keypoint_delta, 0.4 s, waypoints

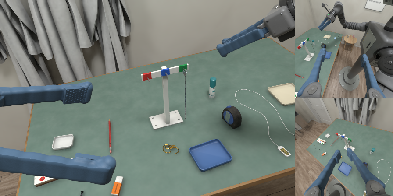R 170 313 548, -66 64 39, 56 8 83, 22. L -90 208 204, 85 43 30, 34 0 -94, 124. Camera 687, -6 64 76, 100 10 0

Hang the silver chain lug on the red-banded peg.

R405586503571523571601519537 L500500500500500500500500500
